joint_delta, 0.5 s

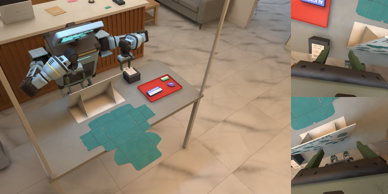R joints 124 30 -64 119 -64 113 -78, 346 -118 1143, -3 -2 -100, -9 -100 2, 104. L joints 123 76 -75 140 110 -103 67, 306 303 1060, 1 0 -100, 0 -100 0, 60. Torso joints 428. Base. Camera 1581 -467 2178, -57 44 -70, 58 81 4

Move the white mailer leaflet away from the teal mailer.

R643362242239658381826458 L501500501499501499500500
